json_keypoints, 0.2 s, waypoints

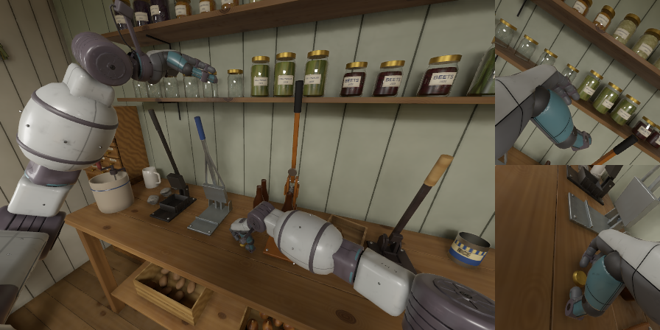R 693 381 3, 13 -3 -99, 26 97 0, 28, tips 24 24 133, 25 92 135, 9 54 93. L 630 453 681, 74 -62 -27, -68 -68 -28, 74, tips 21 -11 153, 30 -105 155, 5 -105 154. Camera 199 49 614, 79 49 -36, 53 -85 0
{"right": {"points": [676.7, 384.7, 122.2, 686.4, 357.5, 3.3, 699.0, 404.1, 3.4], "thumb": [24.0, 24.3, 133.2], "index": [24.6, 91.8, 134.8], "middle": [8.5, 54.2, 92.8]}, "left": {"points": [541.7, 526.8, 713.9, 598.3, 420.4, 668.1, 662.0, 484.7, 694.4], "thumb": [21.5, -10.6, 153.3], "index": [29.8, -105.3, 154.6], "middle": [5.5, -105.0, 154.5]}}

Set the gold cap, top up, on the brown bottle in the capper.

{"right": {"points": [674.8, 384.7, 119.4, 686.5, 357.7, 0.7, 699.0, 404.0, 1.0], "thumb": [24.0, 24.7, 133.0], "index": [24.6, 91.9, 134.8], "middle": [8.4, 54.7, 92.6]}, "left": {"points": [540.0, 526.8, 712.8, 597.7, 420.2, 668.4, 661.0, 485.6, 695.0], "thumb": [21.4, -10.9, 153.3], "index": [29.8, -105.4, 154.6], "middle": [5.7, -104.8, 154.5]}}
